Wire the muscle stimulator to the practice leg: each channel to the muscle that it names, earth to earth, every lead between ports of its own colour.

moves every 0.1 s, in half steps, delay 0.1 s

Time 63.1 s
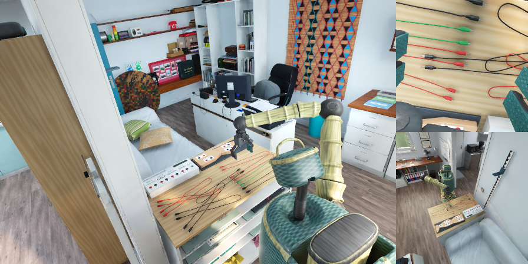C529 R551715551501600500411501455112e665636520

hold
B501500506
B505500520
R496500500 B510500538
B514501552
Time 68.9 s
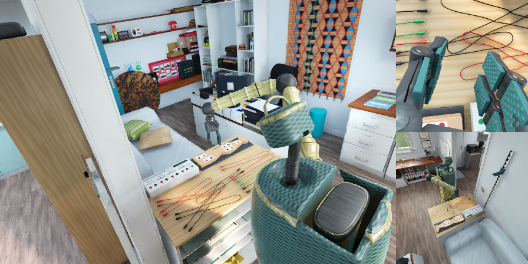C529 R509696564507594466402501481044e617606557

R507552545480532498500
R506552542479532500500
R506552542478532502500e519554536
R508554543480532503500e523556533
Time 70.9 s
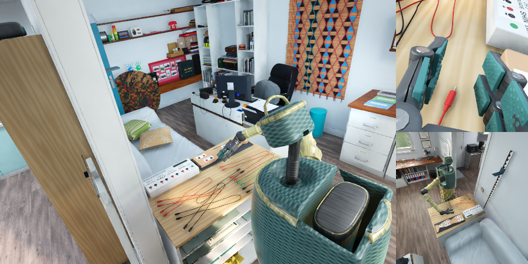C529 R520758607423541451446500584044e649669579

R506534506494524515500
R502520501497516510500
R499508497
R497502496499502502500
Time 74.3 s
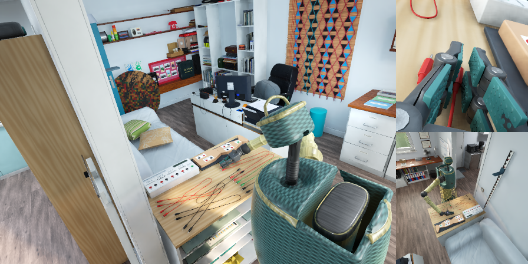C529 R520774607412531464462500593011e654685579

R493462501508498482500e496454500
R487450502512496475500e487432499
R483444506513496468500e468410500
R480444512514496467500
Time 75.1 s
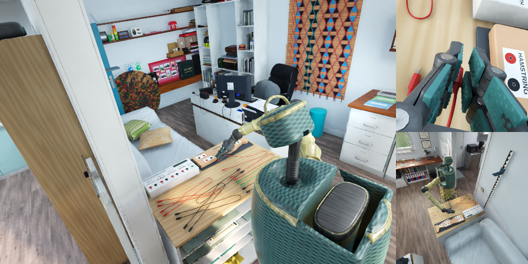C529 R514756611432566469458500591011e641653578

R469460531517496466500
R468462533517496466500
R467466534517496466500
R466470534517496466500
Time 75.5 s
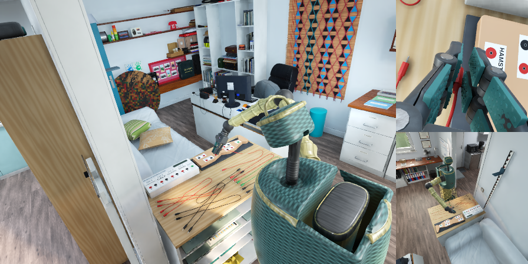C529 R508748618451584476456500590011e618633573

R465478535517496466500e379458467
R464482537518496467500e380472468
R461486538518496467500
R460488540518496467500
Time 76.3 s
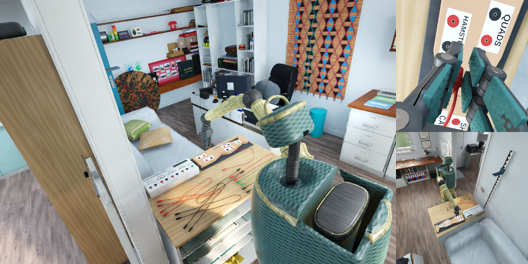C529 R493740635497600498450501587011e568625559

R455532519520496468500
R463540505519496469500e404556467
R474534497516496475500e429542472
R485524494511496483500
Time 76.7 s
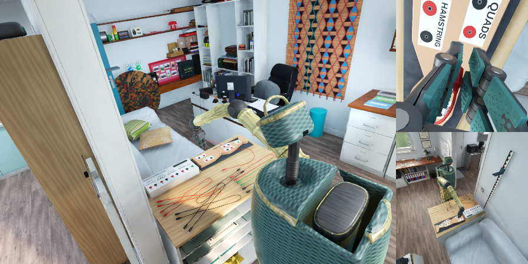C529 R484746640520597512448500586011e545635552

R494512494505498491500
R497506496
hold
hold
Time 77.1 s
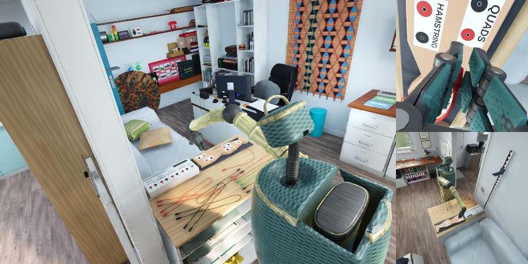C529 R482749639527595517447500585011e539639550

hold
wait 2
R503500499
hold
R502500501
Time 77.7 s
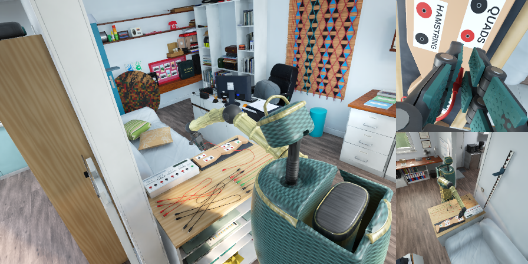C529 R482749639527595517447500585011e539639550

hold
hold
hold
hold
R485520494
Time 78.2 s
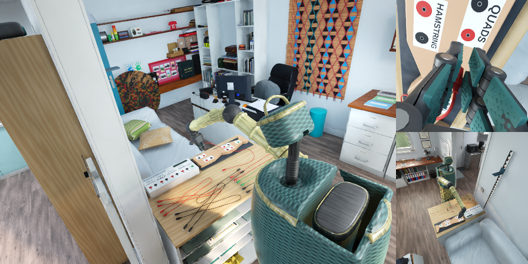C529 R483749639527595517447500585011e539639550

R472540489
R477550492
R492540498
R501526498
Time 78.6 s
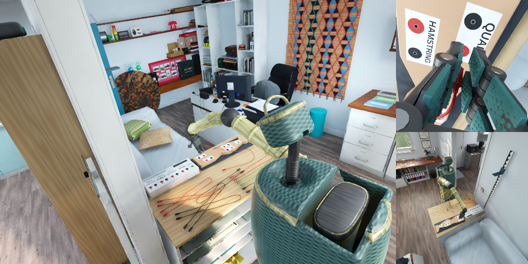C529 R479756638528595516447501585011e535645550

R501514498
hold
hold
hold
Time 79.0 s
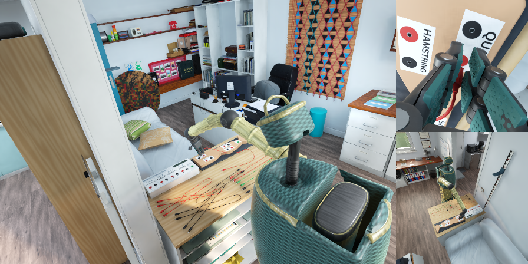C529 R479760638527595517447500585011e535648550

hold
hold
R499502497
R501504498
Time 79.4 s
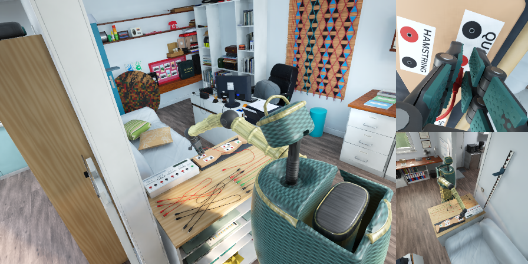C529 R479760638527595517447500585011e535648550

R502506501
R502508501
R502510501
R500512500
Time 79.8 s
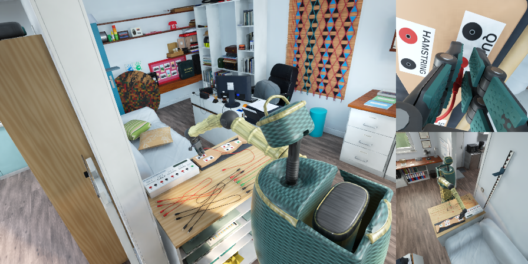C529 R479761638527595517447500585011e534648550

R500508500499500502500
hold
R500504500
hold
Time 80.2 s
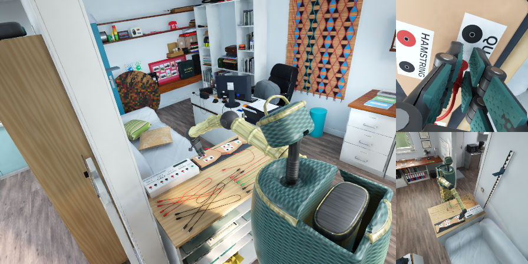C529 R479763638527595516447500585011e534649551

R500506500
R500524500
R500540500497500501500
R500544500
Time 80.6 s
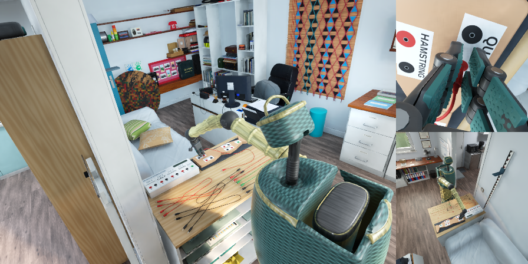C529 R479763638527595517447500585011e534650551

R502540501
hold
R498504504501500498500
hold
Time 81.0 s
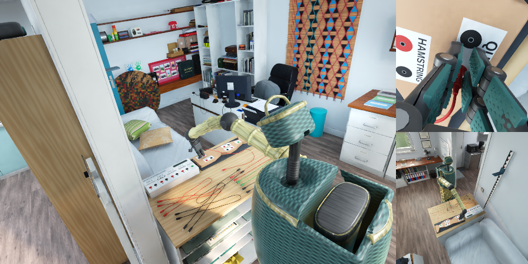C529 R479765638527595516447501585011e534652551

R498504504500500500500
hold
hold
R501504503
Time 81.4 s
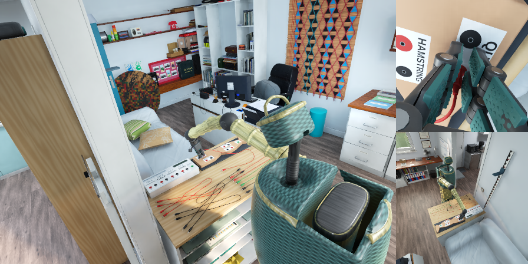C529 R478765638527595516447501585011e534651551

hold
R503502504
R504502505501498503500
R505502507
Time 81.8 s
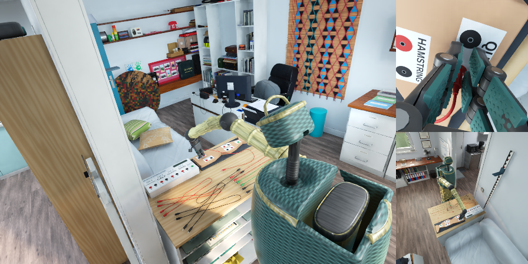C529 R478765638527595516447501585011e534651551

R503502506
R503502506500500500500
hold
hold
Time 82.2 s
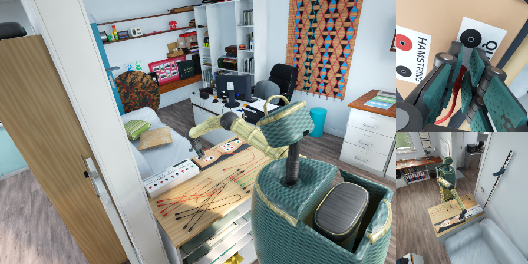C529 R479765638526595515447501585011e534651551

R502504505
R502506505502500501510
R501506507502500501507
hold
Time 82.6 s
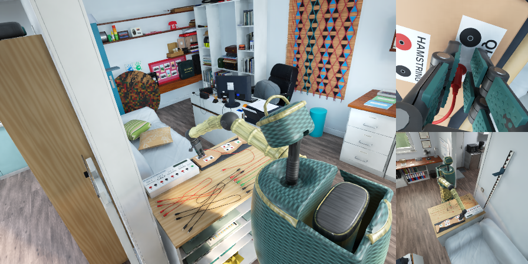C529 R479765638526595515447501585021e535651551

hold
R502502501
R502492501
R502480501
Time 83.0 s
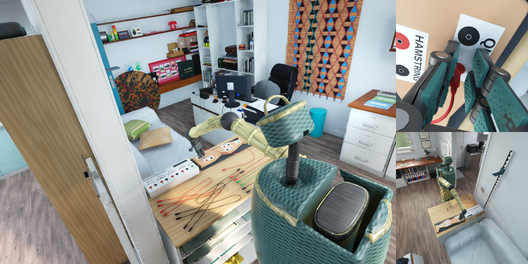C529 R479765639526595515447501585018e535651552

R501480498
R499488497
hold
R499500502500500500482
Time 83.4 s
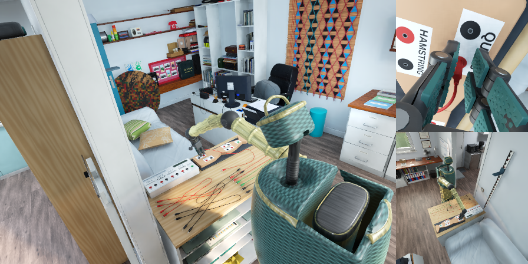C529 R479762639526595516447500585018e535649551

R500500500
hold
hold
R499500502
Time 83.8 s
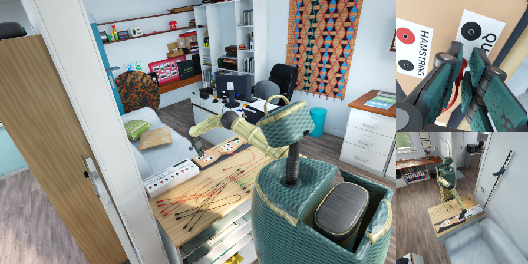C529 R479762638526595515447501585011e535649551

R499510502
R499522502
R498534504500498500500
R498546504
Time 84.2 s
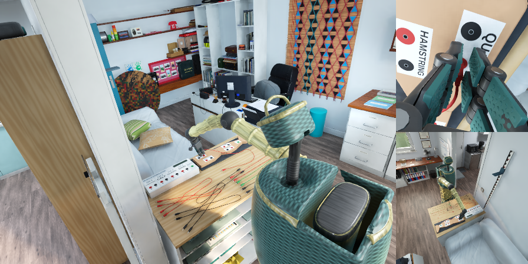C529 R479762638526595516447500585011e534650551

R498558504
R498562504
R498552504
R500544504
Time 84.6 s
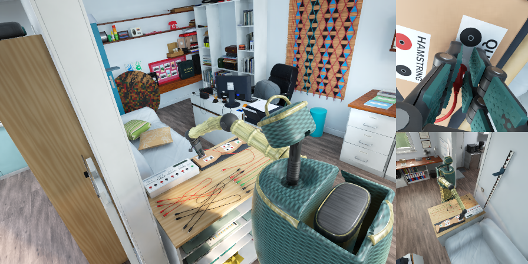C529 R479765638526595516447500585011e533653551

R497508505499500497500
R497508505
hold
hold
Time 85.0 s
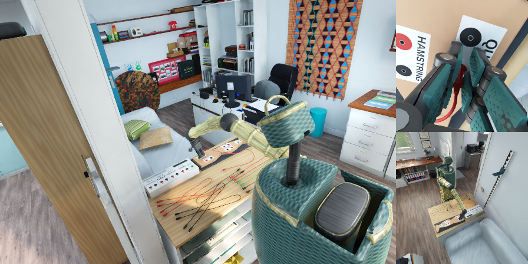C529 R479765638528595515448502585011e533653551

hold
hold
R498508504502498501513
hold
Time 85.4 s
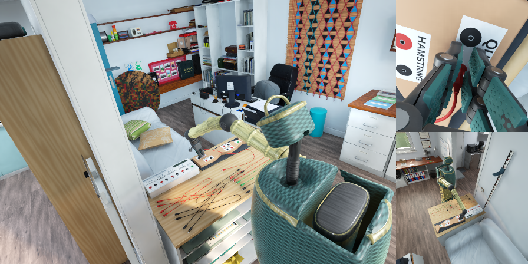C529 R479765638528595515448502585011e533653551

hold
hold
hold
hold
R499498497500500500500
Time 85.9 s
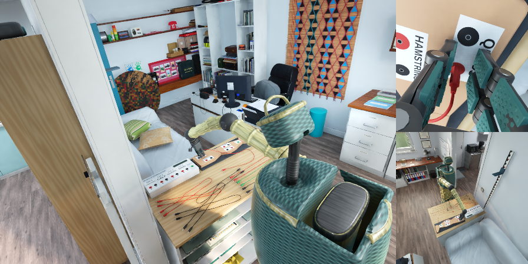C529 R478765639527595516447501585024e533652551

R498484495499500502500
R497458489494500511500
R501436482488502521520
R511430476482504529500
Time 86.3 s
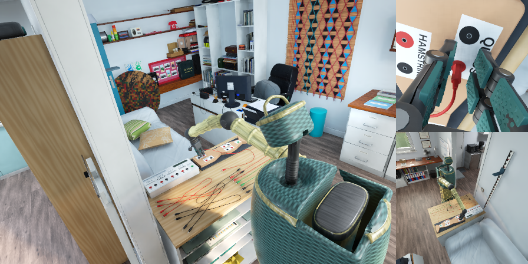C529 R478761638524596514447501585024e535648551

R521436470480504532500
R531448465480502532500e611424531
R538456459480502532500
R546468457481502535500
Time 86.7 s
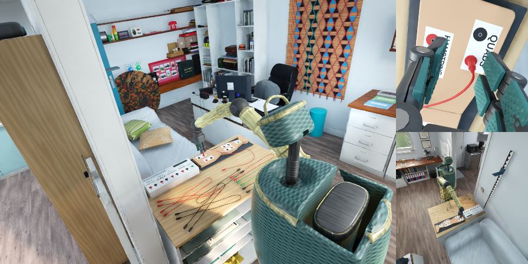C529 R482748632502600501449500586044e554631556

R552480456481504535500
R554492457479504534500
R555498457480502532500
R557504458482502533500e648518543
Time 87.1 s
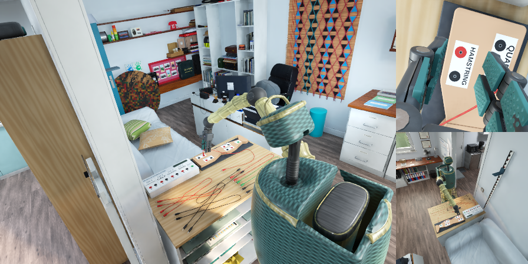C529 R492743622477597488451499587044e581622563

R556508460481504535500
R558516461481504535500
R556520465481502535500
R554526464481502535500
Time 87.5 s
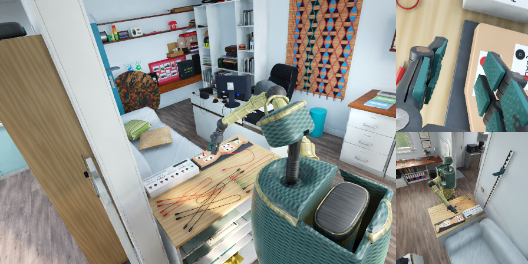C529 R504745614454586477454499589044e612627571

R556532465482502533500
R552538467483504534500
R549540470482504536500
R546548475482502536500
